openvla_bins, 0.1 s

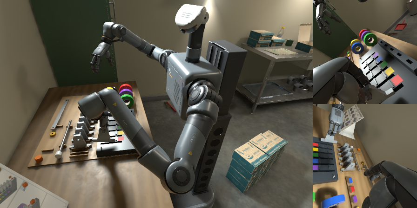R -309 -216 1036, -2 83 56, -58 45 -68, 96, tips 17 -13 122, 29 106 123, 6 107 125, -13 41 67. L -233 105 780, -9 81 57, 17 58 -80, 4, tips 16 -35 124, 24 -56 125, 6 -57 125, -13 -40 60. Base. Camera 673, 2 -83 -56

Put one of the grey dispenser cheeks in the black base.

128 128 128 128 128 128 255 128 128 128 128 128 128 128 128 128 128 128 128 132 130 132 128 128 128 0 128 128 128 128 128 128 128 128 128 128 128 128 128 128 128
